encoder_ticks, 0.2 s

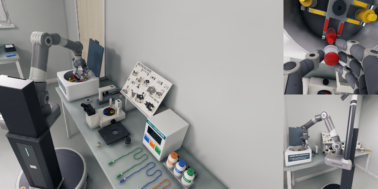R joints -5 21 -14 99 -21 75 6, 579 -77 1005, -5 -8 -100, 82 -57 1, 26, tips 0 -25 176, 30 18 177, 0 24 179, -30 18 177. Torso joints 699. Base. Camera -810 -751 1844, 83 4 -56, 13 -98 12
1989,2283,1894,3169,1806,2897,2119,26,0,-25,176,30,18,177,0,24,179,-30,18,177,699,0,0,2048

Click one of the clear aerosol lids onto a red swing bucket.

1989,2284,1894,3169,1806,2897,2119,11,0,-17,174,30,17,177,0,14,176,-30,17,177,699,0,0,2048
